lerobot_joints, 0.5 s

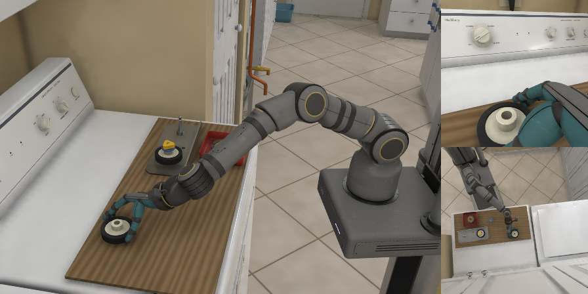R joints -6 54 25 67 92 -38 -33, 716 178 27, 56 40 -72, 58 -81 0, 75, tips 13 -4 104, 20 87 105, 6 80 105. Torso joints 529. Camera 571 1026 782, -8 -84 -54, -100 8 2
{"j1.pos": -6.4, "j2.pos": 54.1, "j3.pos": 24.8, "j4.pos": 66.7, "j5.pos": 92.1, "j6.pos": -38.2, "j7.pos": -33.0, "grip.pos": 93, "thumb_x.pos": 12.8, "thumb_y.pos": -4.4, "thumb_z.pos": 104.1, "index_x.pos": 20.4, "index_y.pos": 86.6, "index_z.pos": 105.2, "middle_x.pos": 5.6, "middle_y.pos": 80.1, "middle_z.pos": 105.2, "t1.pos": 529.1}

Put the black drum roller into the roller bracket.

{"j1.pos": -5.4, "j2.pos": 52.1, "j3.pos": 26.7, "j4.pos": 65.9, "j5.pos": 95.3, "j6.pos": -39.6, "j7.pos": -37.6, "grip.pos": 68, "thumb_x.pos": 13.0, "thumb_y.pos": 16.2, "thumb_z.pos": 105.6, "index_x.pos": 19.8, "index_y.pos": 77.0, "index_z.pos": 108.0, "middle_x.pos": 5.6, "middle_y.pos": 70.2, "middle_z.pos": 105.1, "t1.pos": 529.2}
